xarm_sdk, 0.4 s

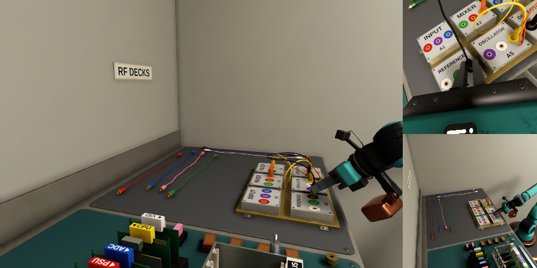R 462 16 62, 68 -30 -66, -40 -92 1, 12. Base. Camera 520 740 342, 35 -92 -19, -93 -35 -1
arm.set_servo_cartesian([461.7, 16.1, 61.8, 178.9, -48.4, -22.6])
arm.set_gripper_position(96)
base.move(0.0, 0.0, 0.0)

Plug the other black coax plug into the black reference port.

arm.set_servo_cartesian([462.8, 14.8, 45.8, 178.8, -48.2, -22.6])
arm.set_gripper_position(3)
base.move(-0.1, 0.0, 0.0)
